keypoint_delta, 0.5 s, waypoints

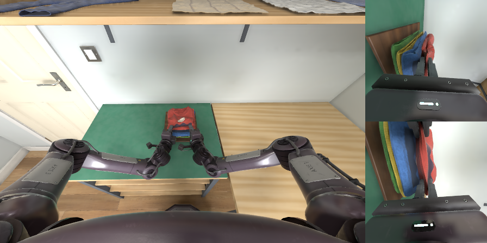R 48 588 441, -20 21 96, 0 -98 22, 8. L -67 587 439, 15 21 97, 0 -98 22, 8. Base. Head 0 50. Camera 1489, 0 77 64, 100 0 0

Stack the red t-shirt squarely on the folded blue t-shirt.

R502509493499506498499515499 L501510494501514497501505497 B500500500
